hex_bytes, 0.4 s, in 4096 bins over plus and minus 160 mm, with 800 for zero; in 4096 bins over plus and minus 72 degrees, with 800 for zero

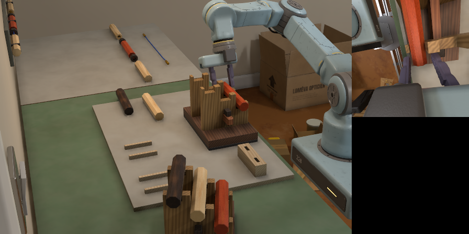R 130 636 1486, 12 91 -40, -95 0 -30, 40. Camera 751, -2 45 89, 100 4 0

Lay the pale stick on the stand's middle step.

7778DB6147F57877FA71E
